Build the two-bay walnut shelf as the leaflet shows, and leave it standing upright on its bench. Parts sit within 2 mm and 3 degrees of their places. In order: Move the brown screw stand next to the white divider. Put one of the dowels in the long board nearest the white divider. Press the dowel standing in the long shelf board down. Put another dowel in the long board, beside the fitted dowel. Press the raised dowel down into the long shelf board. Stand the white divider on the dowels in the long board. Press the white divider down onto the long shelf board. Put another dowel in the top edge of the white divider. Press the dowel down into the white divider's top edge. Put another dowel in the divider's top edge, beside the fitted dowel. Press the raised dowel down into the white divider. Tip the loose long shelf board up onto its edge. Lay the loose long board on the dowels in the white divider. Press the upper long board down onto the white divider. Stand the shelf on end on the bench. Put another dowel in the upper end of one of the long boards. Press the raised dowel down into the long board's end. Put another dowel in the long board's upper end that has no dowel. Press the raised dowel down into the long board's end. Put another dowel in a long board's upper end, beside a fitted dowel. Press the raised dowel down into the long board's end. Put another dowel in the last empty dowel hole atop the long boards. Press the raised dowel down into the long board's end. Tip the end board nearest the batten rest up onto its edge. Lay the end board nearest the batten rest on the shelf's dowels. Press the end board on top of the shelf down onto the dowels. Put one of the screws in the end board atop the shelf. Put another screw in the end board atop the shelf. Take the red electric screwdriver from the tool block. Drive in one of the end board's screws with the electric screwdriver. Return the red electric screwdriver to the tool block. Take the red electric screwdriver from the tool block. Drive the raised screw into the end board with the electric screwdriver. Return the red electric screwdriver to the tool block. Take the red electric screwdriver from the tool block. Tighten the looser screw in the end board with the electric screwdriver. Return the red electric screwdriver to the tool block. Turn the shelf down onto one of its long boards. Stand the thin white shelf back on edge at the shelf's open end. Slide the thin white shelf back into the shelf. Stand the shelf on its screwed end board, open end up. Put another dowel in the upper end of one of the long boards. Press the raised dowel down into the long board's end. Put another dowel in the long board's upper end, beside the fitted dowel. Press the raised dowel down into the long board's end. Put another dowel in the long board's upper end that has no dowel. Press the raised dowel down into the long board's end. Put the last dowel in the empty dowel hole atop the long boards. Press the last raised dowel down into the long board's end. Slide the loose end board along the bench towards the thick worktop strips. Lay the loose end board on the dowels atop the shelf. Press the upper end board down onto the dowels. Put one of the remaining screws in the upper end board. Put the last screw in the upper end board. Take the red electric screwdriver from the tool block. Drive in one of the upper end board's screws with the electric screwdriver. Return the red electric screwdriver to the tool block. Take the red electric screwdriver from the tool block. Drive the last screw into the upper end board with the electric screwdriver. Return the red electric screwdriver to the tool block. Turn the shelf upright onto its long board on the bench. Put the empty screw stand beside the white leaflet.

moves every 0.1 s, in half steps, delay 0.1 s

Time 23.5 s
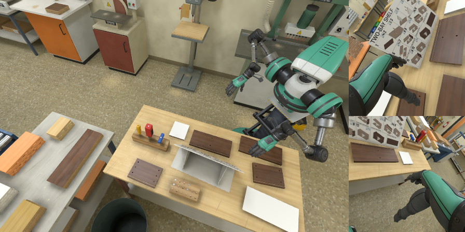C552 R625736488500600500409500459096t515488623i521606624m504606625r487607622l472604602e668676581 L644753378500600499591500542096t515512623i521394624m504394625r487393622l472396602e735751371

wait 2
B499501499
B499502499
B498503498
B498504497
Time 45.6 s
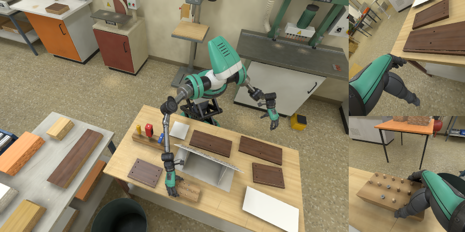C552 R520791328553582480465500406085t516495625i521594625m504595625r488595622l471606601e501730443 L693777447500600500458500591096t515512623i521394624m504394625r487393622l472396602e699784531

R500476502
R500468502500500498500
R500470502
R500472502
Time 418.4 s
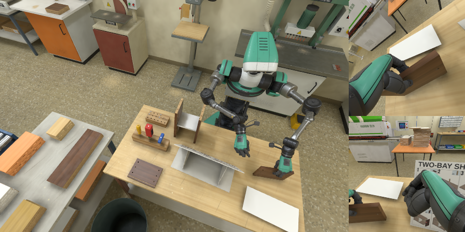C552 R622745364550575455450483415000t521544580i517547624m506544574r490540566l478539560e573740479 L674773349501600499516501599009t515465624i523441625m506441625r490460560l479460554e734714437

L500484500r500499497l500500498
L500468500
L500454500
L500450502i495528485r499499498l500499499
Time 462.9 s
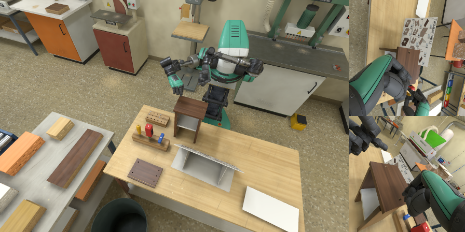C552 R520707448516595474547469417000t521544580i517547624m506544574r490540566l478539560e509722542 L548684457430519431445424535000t521456580i518452624m506456575r490460566l478461560e645682498

R504508499 L508452489492520471500
R500500500500500500500 L506454487492520471500
R500498500 L506458487492522471500
L508464485492522471500
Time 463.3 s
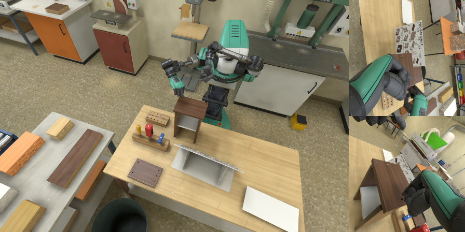C552 R520708448516595473548469418000t521544580i517547624m506544574r490540566l478539560e509723542 L550675455426532441436440548000t521456580i518452624m506456575r490460566l478461560e644679501

L511474481492520471500
L509484481492520471500
L509490481492522471500
L509492479492522471500
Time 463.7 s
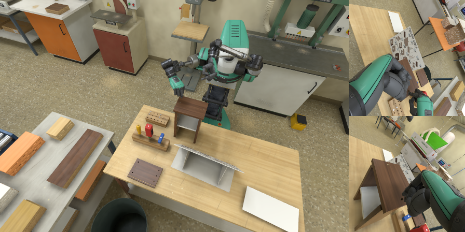C552 R520708448516595473548469418000t521544580i517547624m506544574r490540566l478539560e509723542 L552672451426545451433457561000t521456580i518452624m506456575r490460566l478461560e643679503

L511492479492520471500
L509494479492520471500
L509496479492522471500
L509500479492522471500
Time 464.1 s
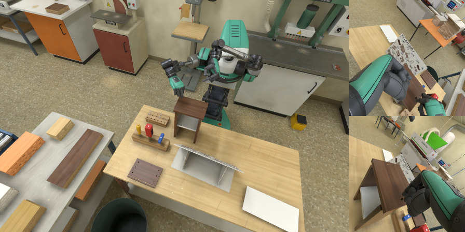C552 R520708448516595473548469418000t521544580i517547624m506544574r490540566l478539560e509723542 L554671447430559459436476573000t521456580i518452624m506456575r490460566l478461560e643679503

L509500479492522471500
L509500481492520471500
L508502483494520471500
L506508483494520471500
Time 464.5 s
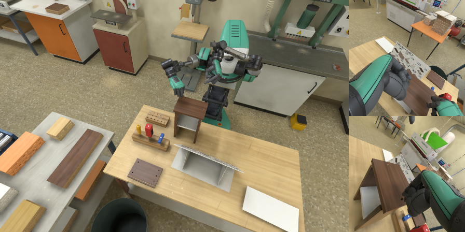C552 R520708448516595473548469418000t521544580i517547624m506544574r490540566l478539560e509723542 L556672443439571466445493583000t521456580i518452624m506456575r490460566l478461560e642680503

L507516481492522471500
L506526483492522471500
L506532487492522473500
L504536488492520473500
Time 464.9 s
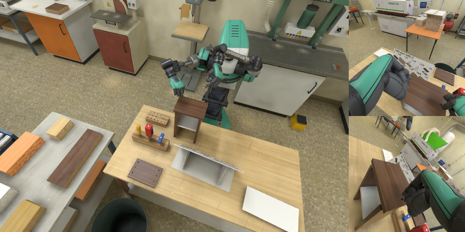C552 R520708448516595473548469418000t521544580i517547624m506544574r490540566l478539560e509723542 L557678439450582471459508591000t521456580i518452624m506456575r490460566l478461560e643681500

L503540490492520471500
L503544492494522469500
L501548494494522471500
L501548492494520471500
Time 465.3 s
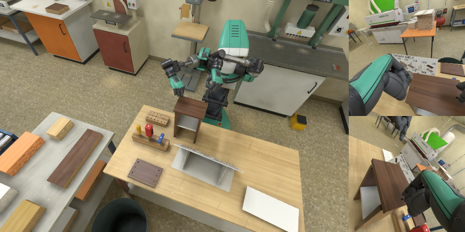C552 R520708448516595473548469418000t521544580i517547624m506544574r490540566l478539560e509723542 L558688437465590473477520595000t521456580i518452624m506456575r490460566l478461560e646683497

L501550494492520471500
L501550496492522471500
L501552496494522471500
L501550496494522471500
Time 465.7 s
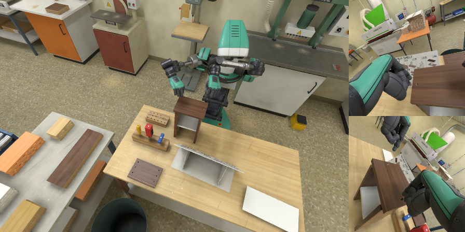C552 R520708448516595473548469418000t521544580i517547624m506544574r490540566l478539560e509723542 L559699436481594472497528596000t521456580i518452624m506456575r490460566l478461560e647685494

L501550496494520471500
L500542498493516477500
L500530500496512483500
L502516500497506492500
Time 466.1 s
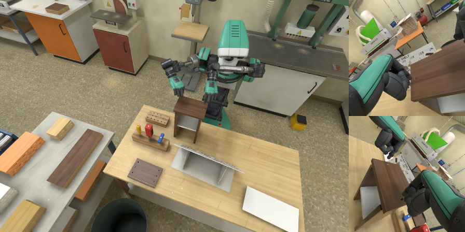C552 R520708448516595473548469418000t521544580i517547624m506544574r490540566l478539560e509723542 L559708435494595469514531594000t521456580i518452624m506456575r490460566l478461560e648687492

hold
L500498500500500500500
hold
hold
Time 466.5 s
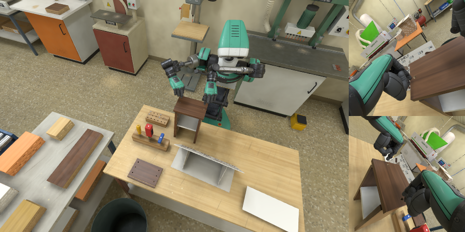C552 R520708448516595473548469418000t521544580i517547624m506544574r490540566l478539560e509723542 L559708435495595469516531594000t521456580i518452624m506456575r490460566l478461560e648687492

R499520504 L502518502
R497540506 L502536502
R496544503 L500538500
R498536500 L498530498
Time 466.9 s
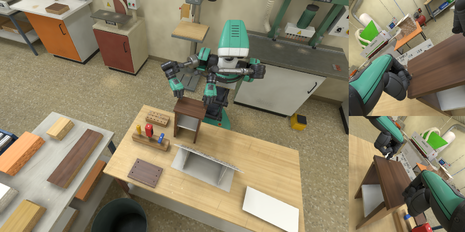C552 R520714449516595473548469418000t521544580i517547624m506544574r490540566l478539560e507728544 L559714435495595469516531594000t521456580i518452624m506456575r490460566l478461560e649689490

R498530500 L501524496
R498528498 L499528496i500502499
R499534494 L497534494i500502499
R499538490 L497538492i500502499
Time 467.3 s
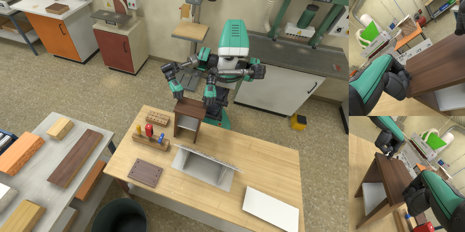C552 R519717449516594471548467419000t521544580i517550625m506544574r490540566l478539560e506730546 L559715435494594467515533593000t521456580i517452625m506456575r490460566l478461560e649689489

R500540488 L497540490i500501500
R500544486 L495544489i500502499
Li500504499
Li500502499
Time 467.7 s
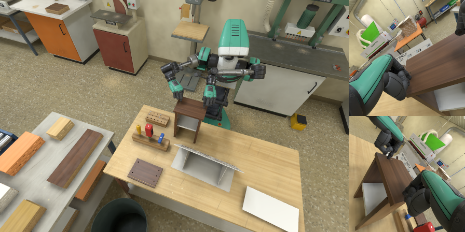C552 R519717450516594470547466419000t521544580i517551625m506544574r490540566l478539560e506731546 L559716436493594466515534593000t521456580i517451625m506456575r490460566l478461560e650690489

Ri501495499 Li500501500
Ri501495498 Li500503499
L496542485i500502499
R498544484 L494542483i500503499
R498548482i501492498 L494544483i500503499
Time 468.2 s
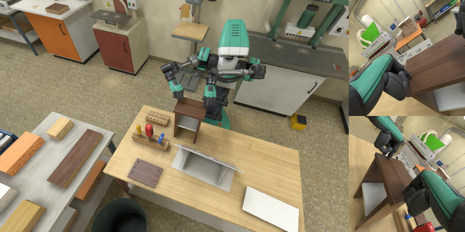C552 R519717450517594470547465419000t521544580i517552625m506544574r490540566l478539560e506731546 L560716436493594466515534593000t521456580i517451625m506456575r490460566l478461560e650690489

L494548483
R499550480i501492497 L494548481i500503499
R499552480i501493498 L494548483
R500552482i501493498 L496548483
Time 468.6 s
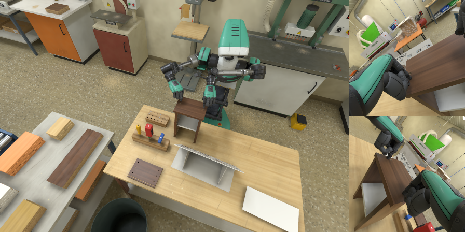C552 R519717449517594469547465419000t521544580i517550625m506544574r490540566l478539560e506731546 L559716435493594466515535593000t521456580i517453624m506456575r490460566l478461560e650690489

R500552486i501493497 L496548485
Ri501492497 L496548487i500501499
hold
R498550484 L494548485
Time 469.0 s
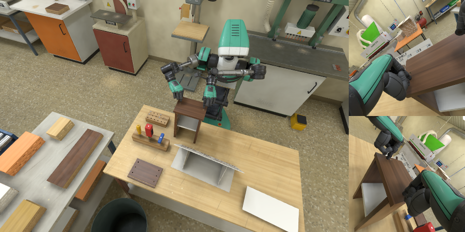C552 R520717449517594469547465419000t521544580i517549625m506544574r490540566l478539560e506732546 L560716435493594466515535593000t521456580i517453624m506456575r490460566l478461560e650690489

Ri501492497 Li500502499
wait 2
R498550484 L494548485
L494550483
hold
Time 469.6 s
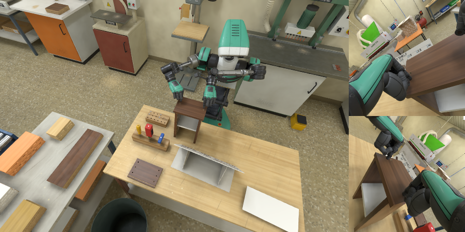C552 R520717449517594469547465419000t521544580i517548624m506544574r490540566l478539560e506732546 L559716435493594466515535593000t521456580i518454624m506456575r490460566l478461560e650690489

R500552486 L496552487i500501500
hold
R500552488i501494498 L495552489i500501500
R498552488 Li500499500
R498552486 L494552485i500499500
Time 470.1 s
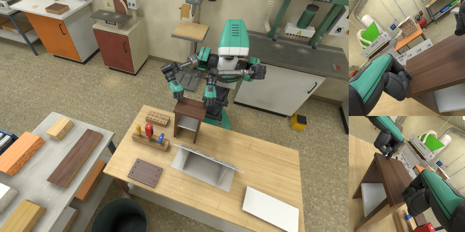C552 R520717449516594469547465419000t521544580i517549625m506544574r490540566l478539560e506732547 L560716436492594466515535593000t521456580i517452625m506456575r490460566l478461560e650690489

Li500501500
Li499499500
Ri502491496
Ri502490496 Li500501500
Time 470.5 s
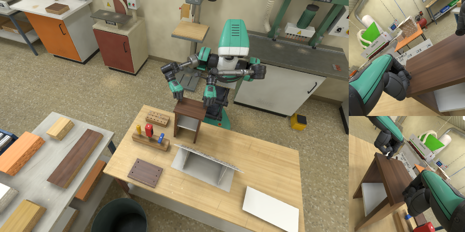C552 R519717450516594469547465419000t521544580i517551625m506544574r490540566l478539560e506732547 L560716436493594466515535593000t521456580i517451625m506456575r490460566l478461560e650690489

R498550482 L494550483i499499501
R500536486i502491497 L496536485
R499520490 L497520490i500503499
R499502490 L497500490i500502499
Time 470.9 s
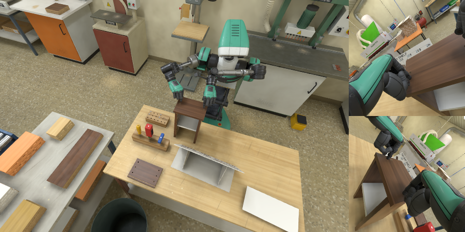C552 R519717449516594471548466419000t521544580i517550625m506544574r490540566l478539560e506731546 L559716436494594467515533593000t521456580i517452625m506456575r490460566l478461560e650690489

R498488488i502489496 L496486487i500502499
R491480475i501490496 L491478475
R485480462i500499500 L485478462
R483492449i499502501 L481492449e458534498
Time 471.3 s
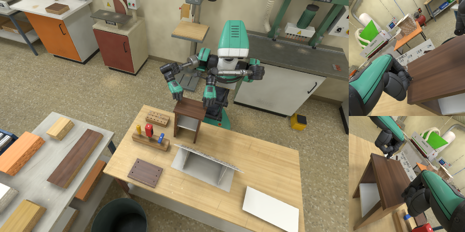C552 R518714444516595473548469418000t521544580i518543623m506544574r490540566l478539560e510726540 L558712430495595469515531594000t521456580i518455623m506456575r490460566l478461560e645691491

R480502441 L479502443e456546496
R481506443i499502501 L481508445e457544502
R486504456i499503501 L484506455e458532511
R493502477 L491504477
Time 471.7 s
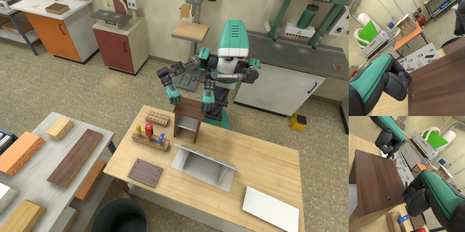C552 R514714433516595474548469418000t521544580i518546624m506544574r490540566l478539560e519717531 L554713419496595470516530594000t521456580i518455623m506456575r490460566l478461560e635699491

hold
hold
hold
hold
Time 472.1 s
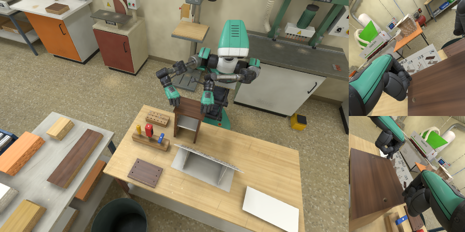C552 R513714433516595473548469418000t521544580i517547624m506544574r490540566l478539560e520715530 L554713419495595469515531594000t521456580i518455623m506456575r490460566l478461560e634699492

hold
R500504500 L500504498
R498506498 L498504498
hold
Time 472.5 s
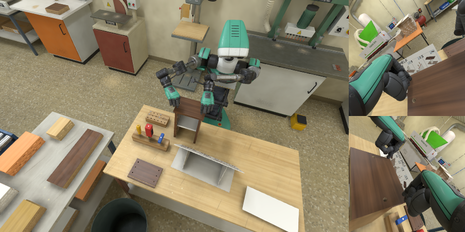C552 R513714432516595473548469418000t521544580i517547624m506544574r490540566l478539560e520716530 L553713418495595469515531594000t521456580i518455623m506456575r490460566l478461560e634700492

L500504500
hold
hold
R502514500 L500514500
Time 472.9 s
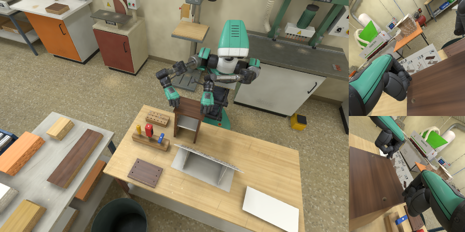C552 R513715432516595473548469418000t521544580i517547624m506544574r490540566l478539560e521715530 L553713418495595469515531594000t521456580i518455623m506456575r490460566l478461560e634700492

R500528500 L498526500
R498532498 L499530496
R499524496 L499526496
R497530494i500501500 L499528494i499495502
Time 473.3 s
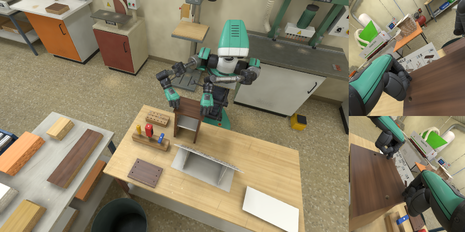C552 R513717432516595472548468418000t521544580i517548625m506544574r490540566l478539560e519719531 L553717418495595468515532593000t521456580i518455624m506456575r490460566l478461560e635701490

R497536490 L495534489i499495502
R498540488 L496538487i500497501
R498544486i500501500 L496542485
hold
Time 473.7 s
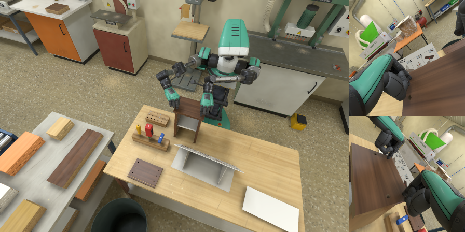C552 R513718433516594470548466419000t521544580i517549625m506544574r490540566l478539560e518720531 L554717419494594467515534593000t521456580i517452625m506456575r490460566l478461560e636701490

L494544485
Li499498501
hold
R498544484i500499500 Li499500500
R498546482 L494544481i500499500
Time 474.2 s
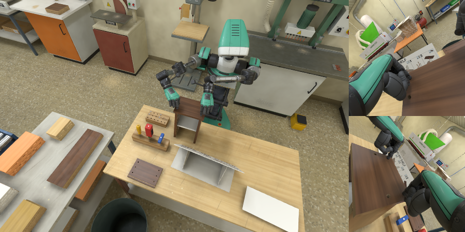C552 R513718433516594470548466419000t521544580i517550625m506544574r490540566l478539560e518721531 L553717419494594466515534593000t521456580i517452625m506456575r490460566l478461560e636701489

R498548482 L493546479
R497550479i501497499 L493548479
R497552477i501496499 L492550481i499497501
R499554478i501495498 L492552481
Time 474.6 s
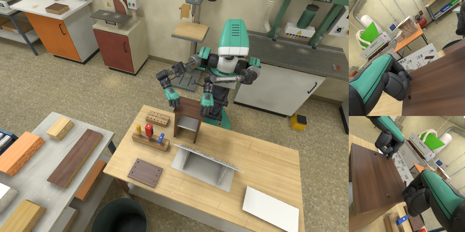C552 R513718433516594470548466419000t521544580i517551625m506544574r490540566l478539560e518721531 L554717419494594466515534593000t521456580i517454624m506456575r490460566l478461560e636702490

R499556478i501495498 L494554481
R499556480i501494498 L494554481i499497501
R500556482i501496499 L494554481i499497501
R499556480
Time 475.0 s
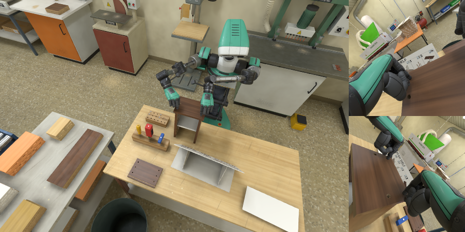C552 R513718433516594469547465419000t521544580i517551626m506544574r490540566l478539560e518721532 L554717419493594466515535593000t521456580i517452625m506456575r490460566l478461560e636701489

R499556478i502492497 L493554479
Ri502491497 L493554477
Ri502490496 Li500499500
Ri501492497 Li499500500
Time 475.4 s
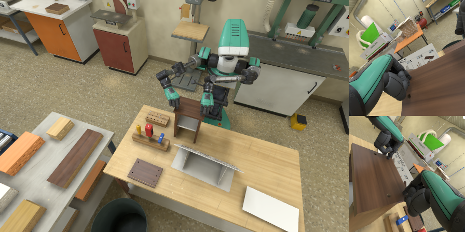C552 R513718433516594469547465419000t521544580i517552626m506544574r490540566l478539560e518721532 L554717419493594466515535593000t521456580i517451625m506456575r490460566l478461560e636701489

Ri502492497 Li500499500
hold
R497556477 L493554477
R497554475i501492497
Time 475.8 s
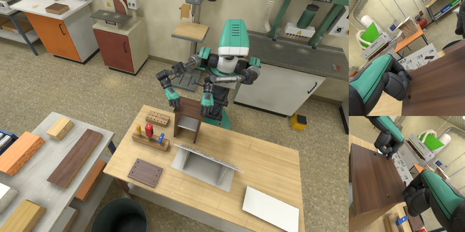C552 R513717433516594469547465419000t521544580i517551625m506544574r490540566l478539560e518721531 L554717419493594466515535593000t521456580i517453624m506456575r490460566l478461560e636701489

R499554478i501491497 Li499498500
R499556480 L494556481
R498556484i502490496
Ri502489496 L494556483
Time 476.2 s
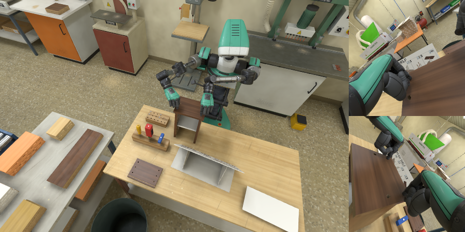C552 R513718433516594469547465419000t521544580i517550625m506544574r490540566l478539560e518721531 L554717419493594466515535593000t521456580i517453624m506456575r490460566l478461560e636701489

hold
R499556480i502487495 L492556481i499498500
Ri502489496 Li499497500
hold
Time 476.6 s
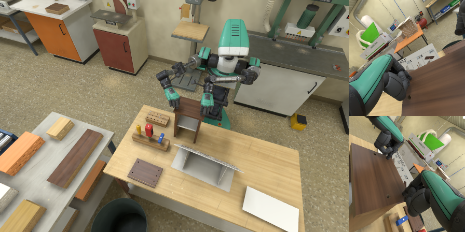C552 R513718433516594469547465419000t521544580i517549625m506544574r490540566l478539560e518721531 L554717419493594466515535593000t521456580i517453624m506456575r490460566l478461560e636701489

hold
R498536486 L494542483i499496501
R498518488 L496528487
R499496492i502489496 L497514490i499495501
R498474498i502490496 L499498494
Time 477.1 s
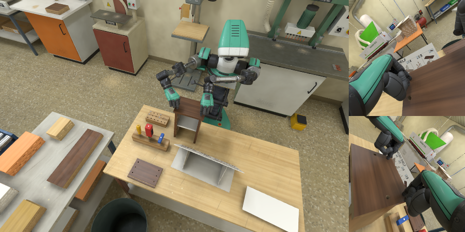C552 R514717432516595473548468418000t521544580i518544623m506544574r490540566l478539560e519719530 L553717418494595468515533593000t521456580i518454624m506456575r490460566l478461560e636701490

R498452500i501493497 L500478498
R502446500i500499500 L502458502i498492502
R504464503i500502501 L503452504i499496501
Ri500502501 L502462502i500499501
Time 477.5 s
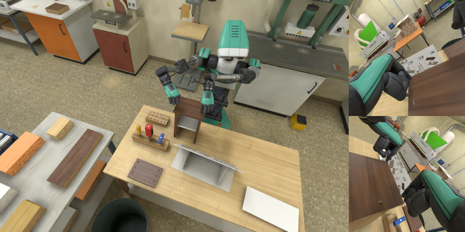C552 R514707432516595473548469418000t521544580i518543623m506544574r490540566l478539560e526708528 L554709418495595469515531594000t521456580i517451625m506456575r490460566l478461560e632699494

Ri500502501 L498482500
Ri499502501 L496498497i500501500
Ri499502501
Ri499502501
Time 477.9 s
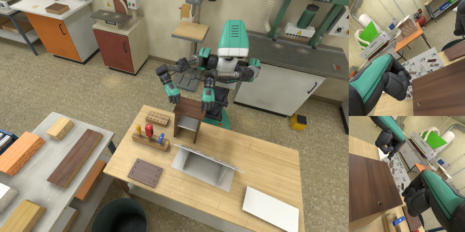C552 R513708432516595473548469418000t521544580i517546624m506544574r490540566l478539560e526707528 L553707418495595469515531594000t521456580i517452625m506456575r490460566l478461560e630698496

hold
hold
R500502500
hold
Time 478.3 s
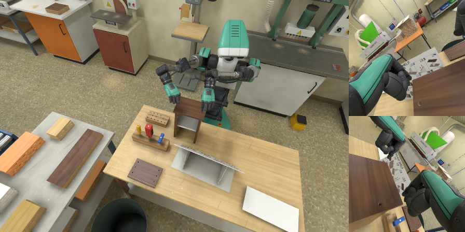C552 R513708432516595473548469418000t521544580i517547624m506544574r490540566l478539560e526707528 L553706418495595469515531594000t521456580i517453624m506456575r490460566l478461560e630698496

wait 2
Rt500500502i499504501m500500501
Rt499498517i499515504m500501510
Rt497481538i501538505m499510532
Rt495458541i502550501m499539547l501500500
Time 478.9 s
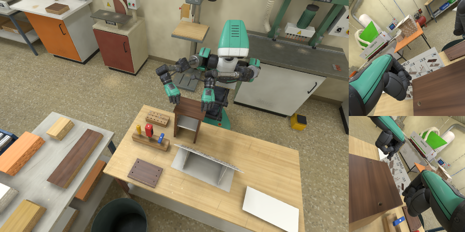C552 R513708432516595473548469418000t520544591i517555627m506544581r490540566l478539560e526707528 L553707418495595469515531594000t521456580i517453624m506456575r490460566l478461560e630698496

Rt496448525i505539498m501559538
Rt498461506i506521497m502551518
Rt499482498i505512497
Rt500494498m500509499
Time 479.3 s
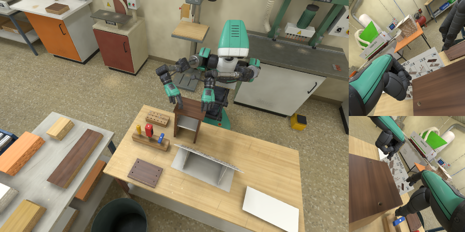C552 R513708432516595473548469418094t515492624i522600626m506602626r490540566l478539560e526708528 L553707418495595469515531594000t521456580i517453624m506456575r490460566l478461560e630698496

hold
R500496502 L500496500
R499484504e502486502 L500484502e499490508
R501470504498500500500e518460504 L499470504498502500500e496476516
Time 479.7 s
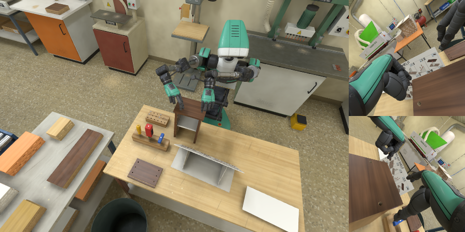C552 R513707432516595473548469418096t515488623i524605625m506606625r490540566l478539560e526706528 L553706418495595469515531594000t521456580i517453624m506456575r490460566l478461560e629698497

R503452506498500502500e538424505 L501456506e488462527
R504436515497500504500e537414509 L501454504e466470544
R509402521494500503500e525412522 L503436504498500502500e456464561
R508394527494500503500e515420524 L506420515496500503500e476452547
